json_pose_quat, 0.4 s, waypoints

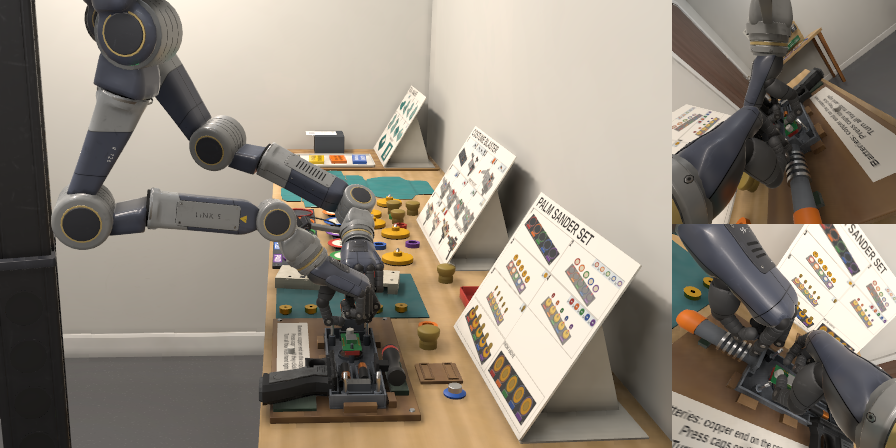R 414 -225 43, 7 -2 -100, 96 -27 8, 7, tips 18 31 106, 18 63 108, 6 43 74, -10 40 66, -22 39 59. L 436 -169 47, -10 -36 -93, 25 89 -37, 0, tips 21 -44 80, 17 -48 125, 6 -44 74, -10 -40 66, -22 -39 59. Base. Camera -38 -1517 614, 30 91 -27, 95 -31 1
{"right": {"position": [0.414, -0.225, 0.043], "rotation": [0.030, 0.795, 0.605, 0.024], "gripper": 0.007, "thumb": [0.018, 0.031, 0.106], "index": [0.018, 0.063, 0.108], "middle": [0.006, 0.043, 0.074], "ring": [-0.010, 0.040, 0.066], "little": [-0.022, 0.039, 0.059]}, "left": {"position": [0.436, -0.169, 0.047], "rotation": [0.024, -0.133, -0.973, 0.189], "gripper": 0.000, "thumb": [0.021, -0.044, 0.080], "index": [0.017, -0.048, 0.125], "middle": [0.006, -0.044, 0.074], "ring": [-0.010, -0.040, 0.066], "little": [-0.022, -0.039, 0.059]}, "base": [0.000, 0.000, 0.000]}

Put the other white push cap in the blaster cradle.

{"right": {"position": [0.412, -0.224, 0.028], "rotation": [0.031, 0.795, 0.605, 0.024], "ring": [-0.010, 0.041, 0.066], "little": [-0.021, 0.039, 0.059]}, "left": {"position": [0.435, -0.169, 0.034], "rotation": [0.025, -0.133, -0.973, 0.188], "thumb": [0.021, -0.044, 0.081], "index": [0.016, -0.048, 0.125], "middle": [0.006, -0.044, 0.075], "little": [-0.022, -0.039, 0.060]}}
